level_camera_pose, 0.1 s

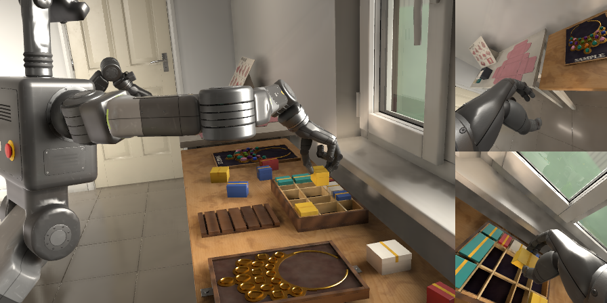R 208 363 1040, 0 100 0, 99 0 11, 30, tips 15 24 124, 23 69 125, 6 69 125, -10 42 56, -22 42 51. L -337 294 1581, 0 100 0, -72 0 -70, 47, tips 15 -16 125, 24 -78 126, 6 -78 126, -10 -40 66, -22 -39 59. Base. Camera 466, -2 28 96, 100 8 0
R552591510500600500599500511030t500500500i500500500m500500500r500500500l500500500 L416573645500600500428500430047t500500500i500500500m500500500r500500500l500500500 B500500500

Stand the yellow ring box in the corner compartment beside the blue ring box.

R561591496500600500599500512015t501508498i500495499m500495498r499500501l501499501 Ll500500499
